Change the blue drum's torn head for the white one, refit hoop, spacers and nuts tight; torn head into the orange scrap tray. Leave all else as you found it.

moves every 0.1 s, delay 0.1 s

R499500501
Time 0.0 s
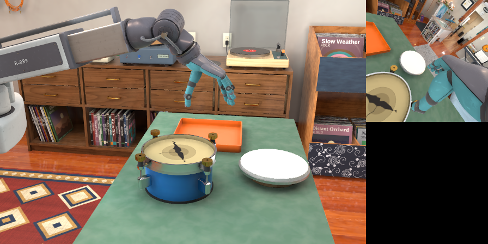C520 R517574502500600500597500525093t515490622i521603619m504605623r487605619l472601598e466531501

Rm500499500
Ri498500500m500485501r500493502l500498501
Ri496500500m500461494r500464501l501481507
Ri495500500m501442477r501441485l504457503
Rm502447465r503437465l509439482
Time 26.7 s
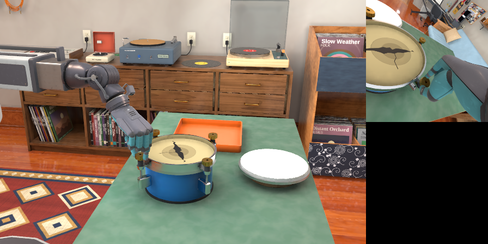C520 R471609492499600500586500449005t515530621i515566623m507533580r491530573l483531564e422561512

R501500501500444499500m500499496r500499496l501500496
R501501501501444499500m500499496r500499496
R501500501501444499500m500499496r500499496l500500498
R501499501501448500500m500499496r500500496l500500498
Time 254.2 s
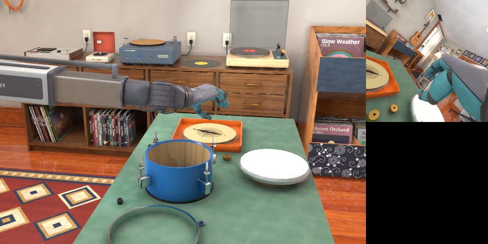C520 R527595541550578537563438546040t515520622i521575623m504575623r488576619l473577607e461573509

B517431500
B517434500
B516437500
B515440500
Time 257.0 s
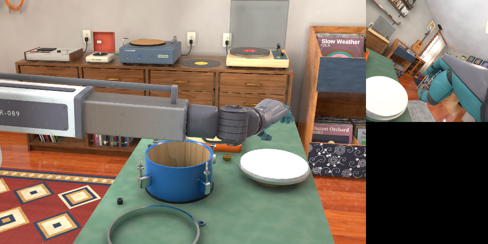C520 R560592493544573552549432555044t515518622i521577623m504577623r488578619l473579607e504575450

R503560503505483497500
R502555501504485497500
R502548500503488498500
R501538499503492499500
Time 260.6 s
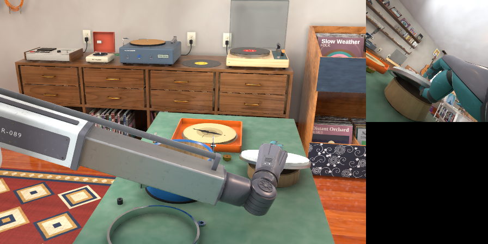C520 R563621510532550581518413546022t516531620i521566622m504571622r488569619l473571608e522616455

R504483508509500497500t501508498i500495499m500496500r500496500l500496500
R505485508508500497500t500503500
R505488507508500497500t500504499i500496500m500497500r500497500l500497500
R504492505506500498500t500504499i500496500m500497500r500498500
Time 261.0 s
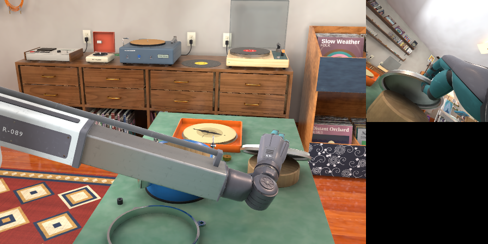C520 R565613514533538586514408535009t516540618i521560621m504567622r488565619l473567608e524615458

Rt500505498i500496499m500496499r500497500l500497500
Rt500505498i500496499m500496499r500496500l500497500
Rt500505499i500496499l500497500
Rm500498500
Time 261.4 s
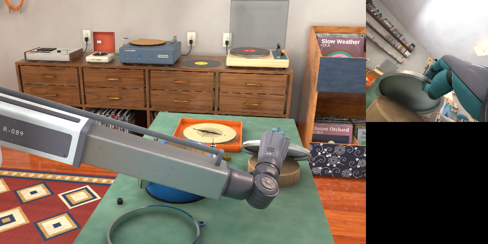C520 R565611515534534588513406532002t516543617i521557621m504563621r488561619l473563608e525615460

Rr500498500l500498500
Rt501505499i499495499m500498500l500498500
Rm500498500r500498500l500498500
Rt501506498i499494498m500498500r500498500l500498500
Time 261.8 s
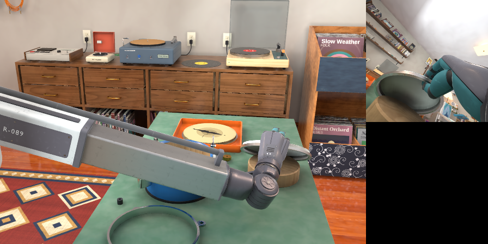C520 R565611515534534588513406532001t516543618i521557622m504561621r488560620l473561608e525615460

Rt501508497i500492498m500497500r500496500l500497500
R501501499t501509497m500497500l500497500
R501497500r500497499
R501493500t501510496i499492497m500498500r500497499l500498500
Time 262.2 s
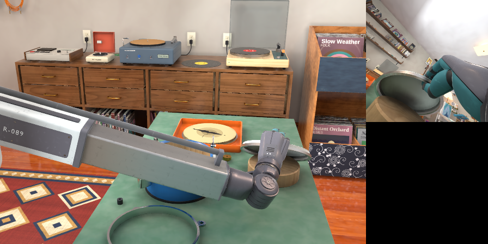C520 R565611515534534588513406532000t516543619i521556621m504558621r488558620l473558608e525615460

R501489499t501511496m500498500r500497499l500498500
R501484499i499491497r500498499
R501479499
R501476499
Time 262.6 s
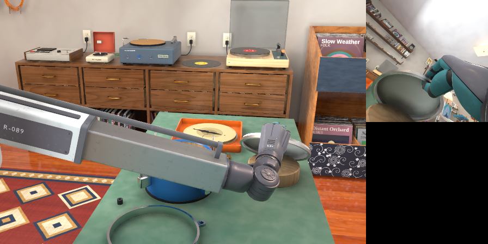C520 R565604515534534588513406532000t516544619i520557621m504557622r487557620l473556607e525610460

R502471499
R502469499t502511495r500499500
R501469499
R501473499
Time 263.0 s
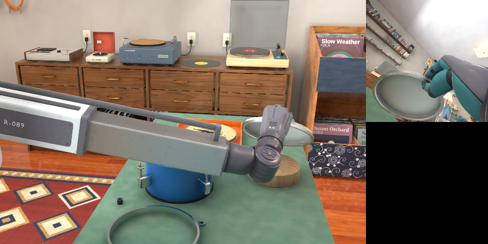C520 R565591515534535587513406532000t516543619i520557621m504557622r487557620l473556607e525599460

R502477499
R502481499
R501485500
R501490500
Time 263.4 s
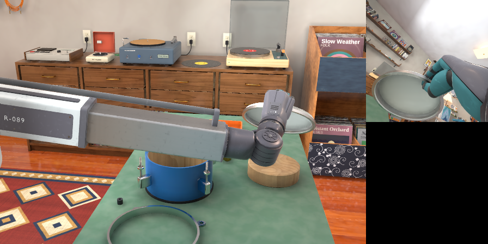C520 R566581515534535587513406532000t516544619i520557621m504557622r487557620l473556607e524589459

R501496499
R501500499
hold
Rt501512494i500491497r500498499
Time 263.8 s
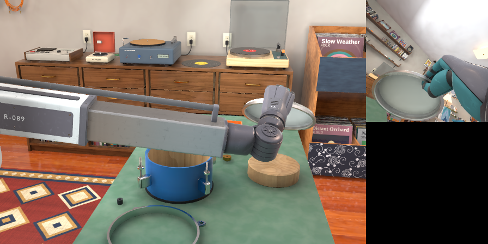C520 R565579515534535587513406532000t516544619i520557621m504557622r487557620l473556607e524587459

hold
B499503500
B498509500
B496517500
B494524500
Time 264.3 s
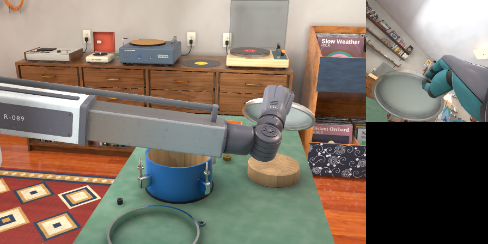C520 R565579516534534588513406532000t516544619i521557621m504557622r487557619l473556607e523587461

B493529500
B492535499
B492540499
R496497505500500499500 B491545500
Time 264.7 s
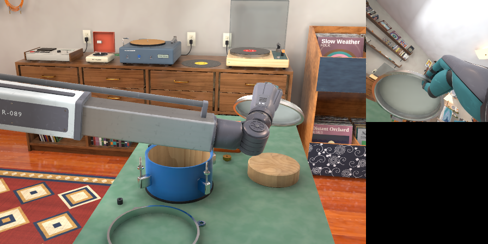C520 R559580526534534588513406531000t516544619i521557621m504557622r487557619l473556607e516586473

B489550500
B486554500
B485557499
B485559499
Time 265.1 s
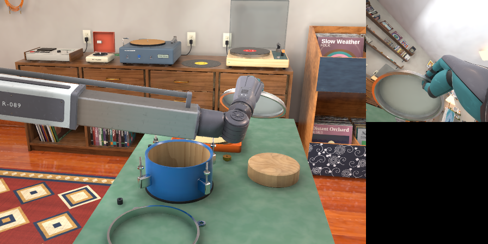C520 R549579547534534588513406532000t516544619i521557621m504557622r487557619l473556607e505585494

B484562500
B484563500
B484562500
Rt502513494r501499500 B485561500
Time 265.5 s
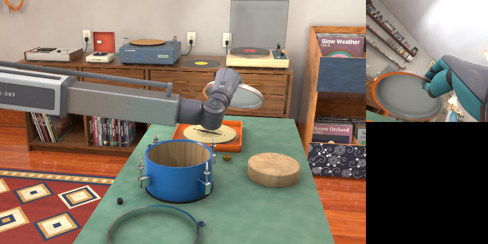C520 R536579570534534588513406532000t516544619i521557621m504557622r487557619l473556607e492585517

B483560499
R504504495 B484557499
B487553500
B489549501
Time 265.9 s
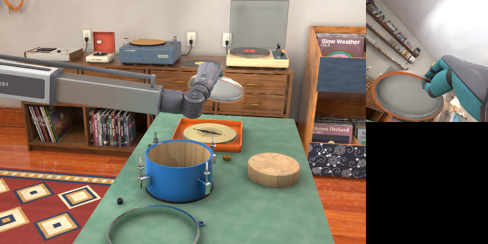C520 R523579593534534588513406532000t516544619i521557621m504557622r488557620l473556607e481586539

B489545501
B490541500
B492535500
B493529500
